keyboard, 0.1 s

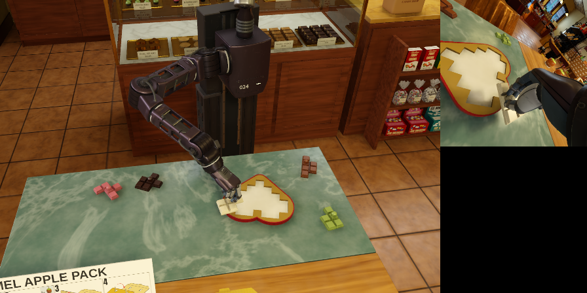R 30 930 873, 0 100 -3, 86 -1 -50, 9, tips 13 28 105, 19 48 105, 5 52 106, -8 35 47, -18 35 43. Camera 1007, 0 64 77, 100 0 0

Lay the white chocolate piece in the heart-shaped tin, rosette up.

> d18 f1 w3 q7 x9 middle 0 -1 -1
